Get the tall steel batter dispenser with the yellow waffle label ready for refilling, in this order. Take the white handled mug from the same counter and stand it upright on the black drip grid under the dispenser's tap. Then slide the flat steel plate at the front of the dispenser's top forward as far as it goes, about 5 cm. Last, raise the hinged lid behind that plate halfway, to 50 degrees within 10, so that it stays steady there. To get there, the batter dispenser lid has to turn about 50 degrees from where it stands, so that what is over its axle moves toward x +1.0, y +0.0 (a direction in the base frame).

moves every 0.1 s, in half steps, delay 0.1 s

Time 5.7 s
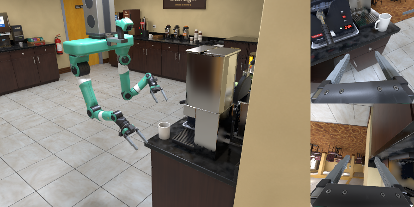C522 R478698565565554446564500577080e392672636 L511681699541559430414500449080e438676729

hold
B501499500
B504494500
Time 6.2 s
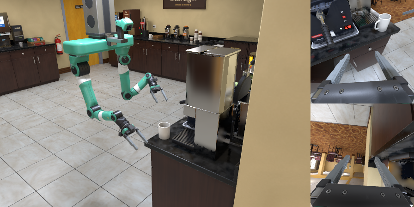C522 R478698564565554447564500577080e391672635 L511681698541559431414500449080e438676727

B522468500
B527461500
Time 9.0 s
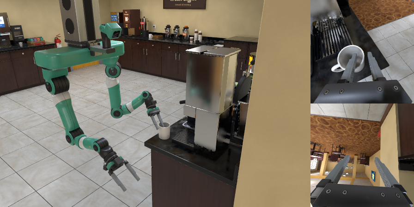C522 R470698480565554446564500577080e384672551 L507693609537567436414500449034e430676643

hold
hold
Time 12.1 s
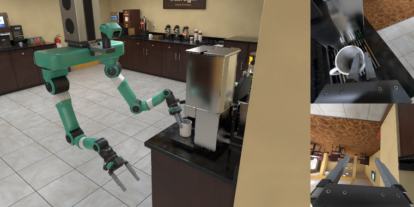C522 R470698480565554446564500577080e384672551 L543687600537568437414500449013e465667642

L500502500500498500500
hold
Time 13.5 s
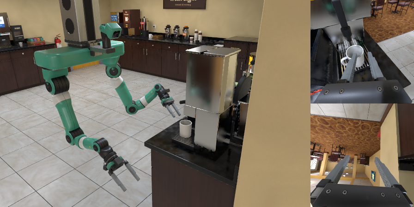C522 R470698480565554446564500577080e384672551 L534672613546550427415500447034e454671649

L494378519477496486540
L506368508484496490540
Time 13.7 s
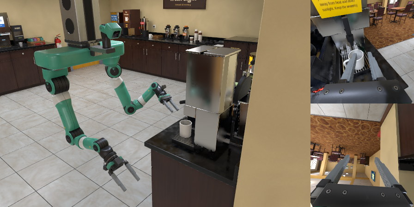C522 R470698480565554446564500577080e384672551 L531662617551536422416500445035e452672651

L512368502489498494531
L516370495493498496500
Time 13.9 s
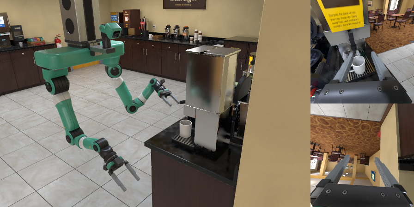C522 R470698480565554446564500577080e384672551 L531650618553530421417500444064e456670653

L520370492
L520372490496498499500
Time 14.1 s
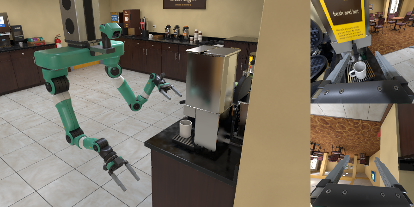C522 R470698480565554446564500577080e384672551 L532638618554528421417500444080e463667656

L523370489
L523372489
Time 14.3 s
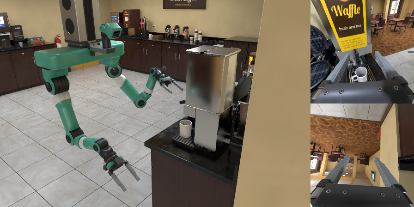C522 R470698480565554446564500577080e384672551 L534627617555527421418500443080e472661658

L525372489499498497500
L525372489
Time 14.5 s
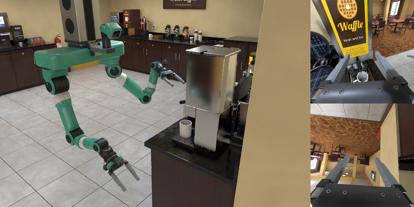C522 R470698480565554446564500577080e384672551 L536618616555527421418500443080e481653660

L525372489
L523372489496498499500
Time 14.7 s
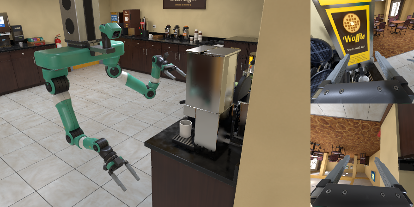C522 R470698480565554446564500577080e384672551 L539604615556527421418500442080e488644661

L523372489
L523372489
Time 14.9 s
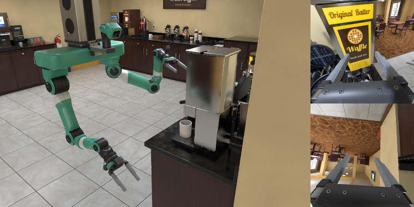C522 R471698480565554446564500577080e384672551 L541592614556526421418500442080e495634662

L525372489499498497500
L525374489499496497500
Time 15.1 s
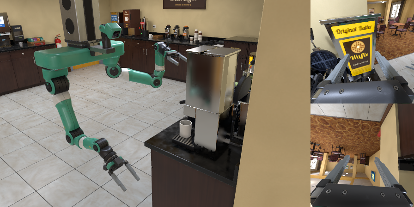C522 R470698480565554446564500577080e384672551 L543581613556526421419499442080e499623661

L528376486
L539384473502492501500
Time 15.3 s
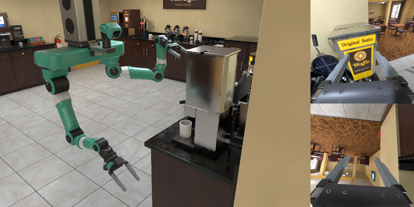C522 R470698480565554446564500577080e384672551 L545569612557526422419500441080e502612661

L554398459507488504500
L573428442512482508500
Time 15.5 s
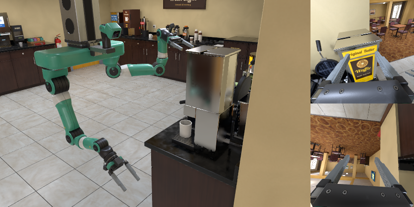C522 R470698480565554446564500577080e384672551 L548559611558526422420500440080e504601658

L585460432516476514500
L590492423518472517500
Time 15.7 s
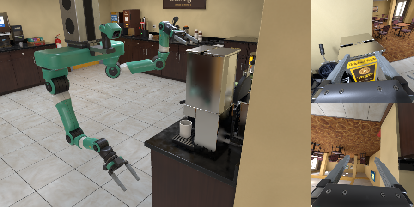C522 R470698480565554446564500577080e384672551 L552552607559529425422500438080e504590652

L585510424519472517500
L573520434516476514500
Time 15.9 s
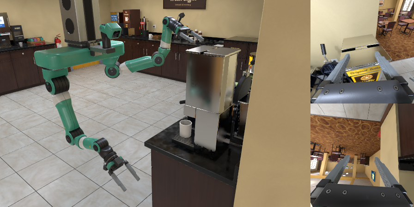C522 R471698480565554446564500577080e384672551 L562549599563538432427499431080e503581643

L555518449513482511500
L533514471509488505500
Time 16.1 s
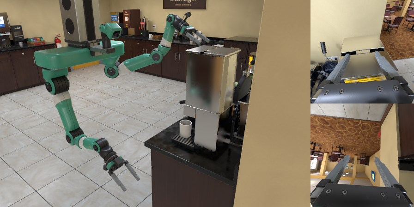C522 R471698480565554446564500577080e384672551 L569550593566545439433499426080e501575635

hold
L507504498
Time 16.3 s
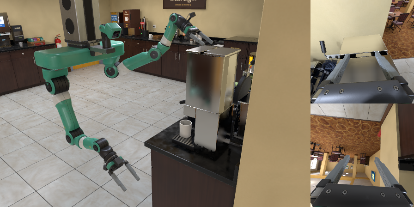C522 R471698480565554446564500577080e384672551 L573552589567548443435499424080e499571631

hold
hold
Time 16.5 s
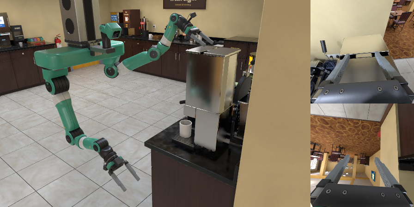C522 R470698480565554446564500577080e384672551 L573552589568549444436500423080e499571631

L511510487503500503500
L519520477506500508500
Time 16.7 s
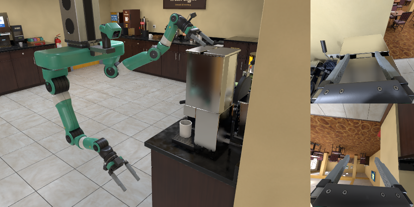C522 R470698480565554446564500577080e384672551 L574552589568548445436500423080e499571630

L519528477506500508500
L511530487506500506500
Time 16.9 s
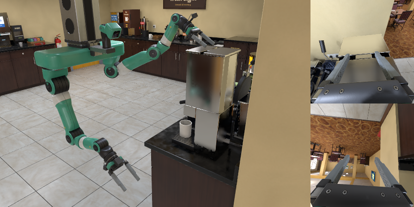C522 R470698480565554446564500577080e384672551 L575554587566551445436500423080e497568629

L499524497504500506500
L489516509504500506500
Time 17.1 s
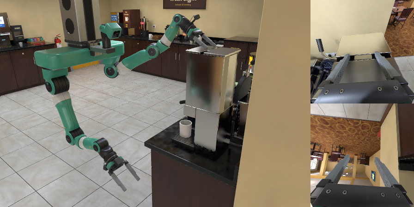C522 R470698480565554446564500577080e384672551 L576556586565553446436500423080e497567629

L482508517504500506500
L476508521
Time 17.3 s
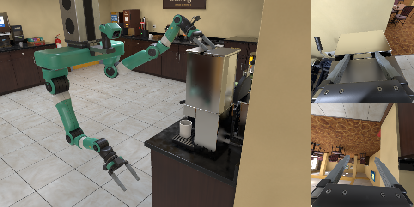C522 R470698480565554446564500577080e384672551 L576558586565555447436500423080e497568628

L473508524504500506500
L473508524506500506500
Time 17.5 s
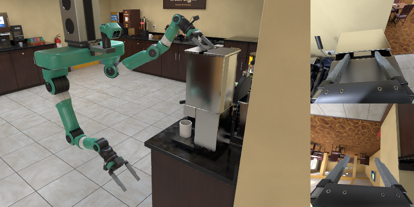C522 R471698480565554446564500577080e384672551 L574558588564556447436500423080e498569629

L473508524506500506500
L474508525506500506500
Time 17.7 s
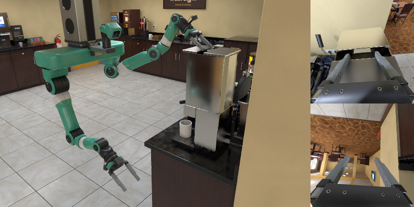C522 R471698480565554446564500577080e384672551 L571558590563557448436500423080e498570629

L474508525506500506500
L475510523
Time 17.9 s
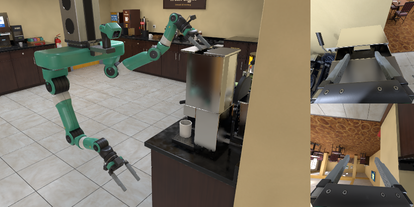C522 R471698480565554446564500577080e384672551 L569558591563559448436500423080e499571630

L482510517504500506500
hold
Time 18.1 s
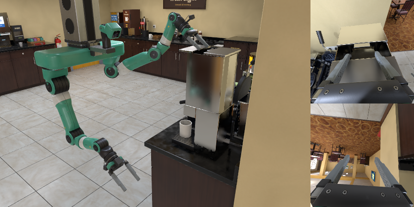C522 R471698480565554446564500577080e384672551 L567558593562560449436500423080e499572631

hold
L499508504
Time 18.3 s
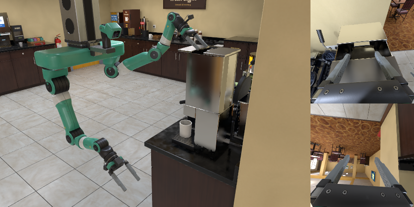C522 R471698480565554446564500577080e384672551 L566558594562560449436500423080e499572631

hold
hold
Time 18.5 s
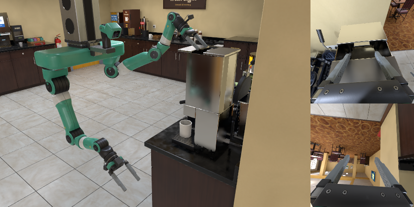C522 R471698480565554446564500577080e384672551 L566558594561561450436500423080e499572631

L505500498
L511494493501500503460
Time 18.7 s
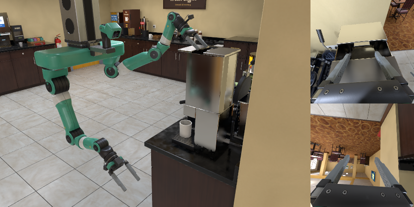C522 R471698480565554446564500577080e384672551 L566558594561561450436500423080e499571631

L517504487500500500460
L522516480498500495460
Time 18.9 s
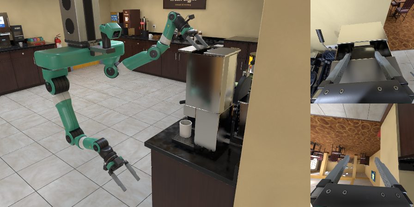C522 R470698480565554446564500577080e384672551 L567558594561562450437500423078e498569631

L525528477498500495462
L526528479497500497500
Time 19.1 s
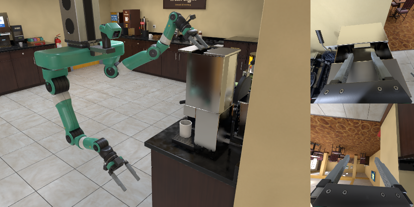C522 R471698480565554446564500577080e384672551 L569559592561561450436500423049e498570630

L525526481
L524522481499500497500
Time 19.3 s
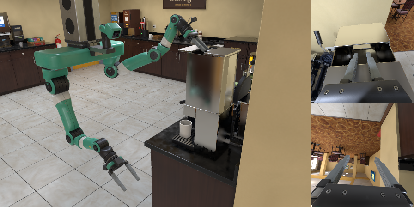C522 R470698480565554446564500577080e384672551 L570561590562560449436500423027e499573629

L521512482497500497500
L518498485494500494500
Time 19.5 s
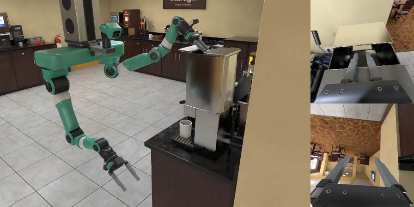C522 R471698480565554446564500577080e384672551 L573563589562559449436500423025e499574628

L511478491491500490500
L506462496490500486500
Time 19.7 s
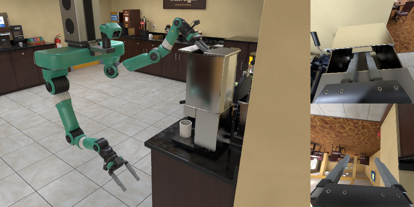C522 R470698480565554446564500577080e384672551 L575564587563558448436500423025e499574628

L506454496488500485500
L506452494487500483500
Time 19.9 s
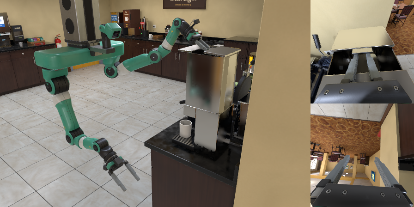C522 R470698480565554446564500577080e384672551 L575561586565554446436500423025e500575628

L509452492487500483500
L510454491487500483500
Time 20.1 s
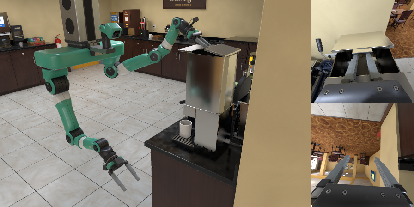C522 R470698480565554446564500577080e384672551 L576557586568548444436500423025e500575629

L512456489486500485500
L515458488486500485500
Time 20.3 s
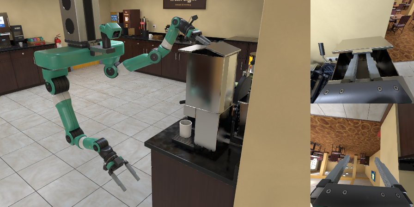C522 R470698480565554446564500577080e384672551 L577554585569544443436500423025e500575629

L517458487486500485500
L518460485487500483500
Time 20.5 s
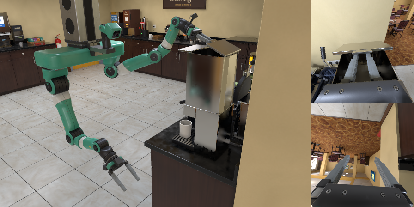C522 R470698480565554446564500577080e384672551 L578549584572537441436500423025e500574629

L521462482487500483500
L524464481487500483500
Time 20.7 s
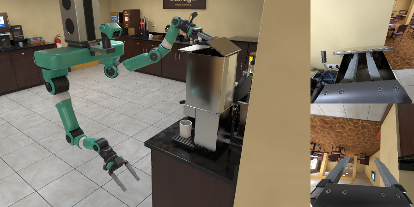C522 R470698480565554446564500577080e384672551 L579546583573533440436500423025e499574629

L524466481488500485500
L518472483489500488500
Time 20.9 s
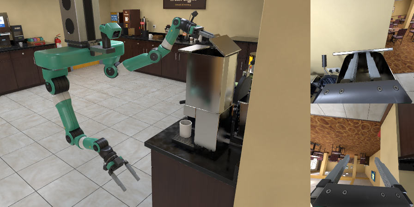C522 R470698480565554446564500577080e384672551 L582542581575525438436500423025e499574628

L512482489492500491500
L506492496
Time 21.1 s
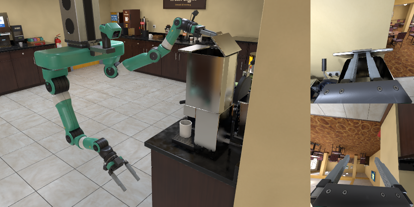C522 R470698480565554446564500577080e384672551 L584540580576520438436500423025e499573628

hold
hold
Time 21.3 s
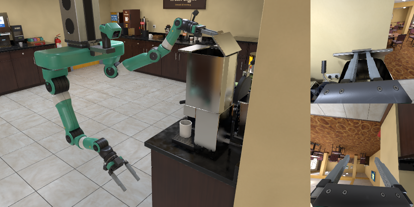C522 R470698480565554446564500577080e384672551 L584539579576518437436500423025e499573627

hold
L485498512500502500500
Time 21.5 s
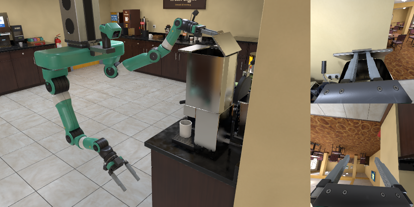C522 R470698480565554446564500577080e384672551 L584539579576517437436500423025e499573627

L465494528498506499540
L441492548499510497540
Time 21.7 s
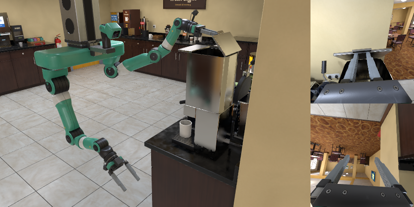C522 R470698480565554446564500577080e384672551 L584538579576517437436500423025e499574628

L424492561499512497540
L416490566499512497540
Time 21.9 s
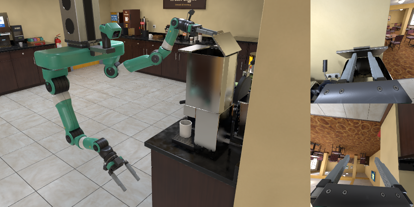C522 R470698480565554446564500577080e384672551 L579538583574516435434500425035e501578630

L416490566498514499531
L431492554498512499500
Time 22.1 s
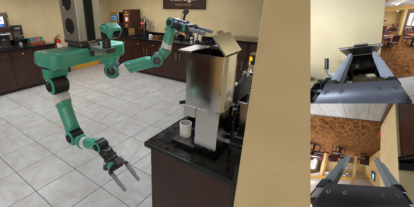C522 R470698480565554446564500577080e384672551 L570536591572515432431500427071e503582635

L446494541500510500500
L469498523
